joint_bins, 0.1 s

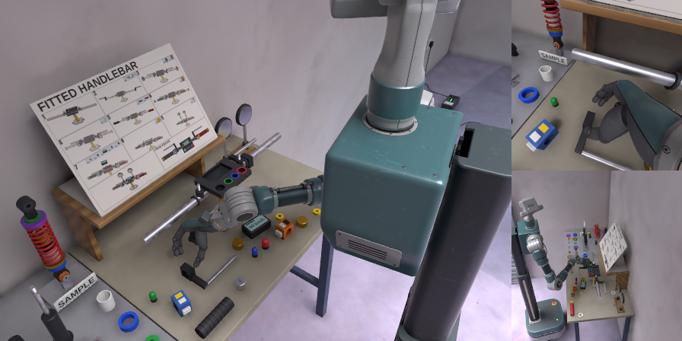R joints 14 24 -46 107 4 -59 74, 487 28 71, 8 47 -88, 98 -18 0, 49, tips 15 15 124, 24 79 126, 7 79 125, -10 40 66, -21 39 59. Torso joints 770. Base. Camera -35 569 924, 39 -68 -62, -88 -47 -3

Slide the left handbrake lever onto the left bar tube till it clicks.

137 119 121 123 120 103 121 132 128 128 128 128 128 128 128 128 128 128 128 128 128 128 128 128 128 128 128
